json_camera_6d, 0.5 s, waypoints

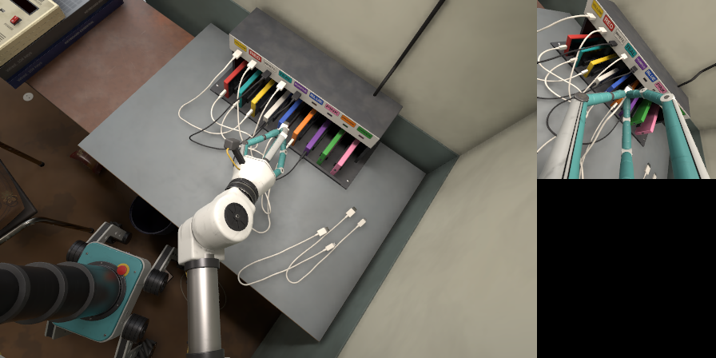R 27 -102 755, 35 -60 72, 93 27 -23, 3, tips 0 -8 199, 5 2 198, -7 5 199. Base. Camera 841, 8 -31 -95
{"arm": {"position": [0.027, -0.102, 0.755], "rotation": [0.057, -0.750, -0.659, 0.935, 0.272, -0.229], "gripper": 0.003, "thumb": [0.000, -0.008, 0.199], "index": [0.005, 0.002, 0.198], "middle": [-0.007, 0.005, 0.199]}, "base": [0.000, 0.000, 0.000]}

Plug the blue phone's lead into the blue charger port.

{"arm": {"position": [0.080, -0.146, 0.778], "rotation": [0.195, -0.707, -0.679, 0.867, 0.448, -0.217], "gripper": 0.000, "thumb": [0.000, -0.006, 0.198], "index": [0.002, 0.002, 0.197], "middle": [-0.002, 0.001, 0.197]}, "base": [0.000, 0.000, 0.000]}
